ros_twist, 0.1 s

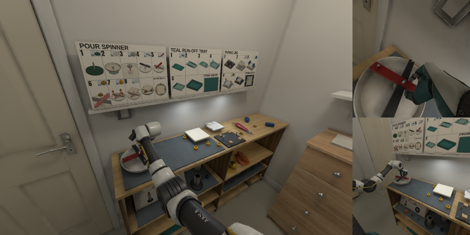R 691 -281 85, -2 8 -100, 100 -2 -2, 14, tips 15 27 124, 15 66 125, 7 45 62, -10 43 56, -22 42 51. Base. Head -38 24. Camera 86 -60 618, 71 -56 -44, -61 -79 2

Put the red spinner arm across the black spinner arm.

twist: {linear: {x: 0.000, y: 0.000, z: 0.000}, angular: {x: 0.00, y: 0.00, z: 0.00}}
gripper: {position: 0.024}
thumb: {thumb_x: 0.000, thumb_y: 0.000, thumb_z: 0.000}
index: {index_x: 0.000, index_y: 0.000, index_z: 0.000}
middle: {middle_x: 0.000, middle_y: 0.000, middle_z: 0.010}
ring: {ring_x: 0.000, ring_y: 0.000, ring_z: 0.000}
little: {little_x: -0.010, little_y: 0.010, little_z: 0.000}
cmd_vel: {linear: {x: 0.000, y: 0.000}, angular: {z: 0.00}}
head: {pan: 0.00, tilt: 0.00}
